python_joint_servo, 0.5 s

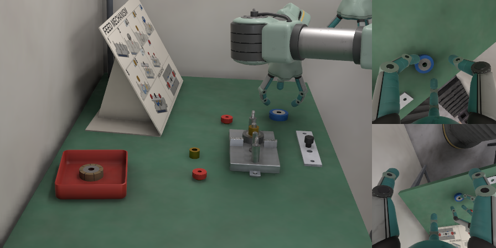R joints 97 33 -88 100 -122 116 118, 501 -146 173, 0 0 -100, 0 100 0, 142, tips 0 -82 147, 71 41 147, -71 41 147. L joints 83 27 -92 97 -129 78 7, 569 39 59, 27 -27 -92, 67 -63 38, 66, tips 0 41 147, 36 -20 147, -35 -20 147. Torso joints 379. Base. Camera -421 1198 605, 70 -59 -39, -63 -77 3
right.servo_j([1.701, 0.572, -1.539, 1.738, -2.126, 2.029, 2.066])
right.gripper.move(0.142)
right.move_thumb(0.000, -0.082, 0.147)
right.move_index(0.071, 0.041, 0.147)
right.move_middle(-0.071, 0.041, 0.147)
left.servo_j([1.455, 0.465, -1.598, 1.684, -2.248, 1.358, 0.126])
left.gripper.move(0.066)
left.move_thumb(0.000, 0.041, 0.147)
left.move_index(0.036, -0.020, 0.147)
left.move_middle(-0.035, -0.020, 0.147)
torso.move(0.379)
base.move(0.000, 0.000, 0.000)

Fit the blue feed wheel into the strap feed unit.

left.servo_j([1.427, 0.467, -1.605, 1.674, -2.264, 1.335, 0.128])
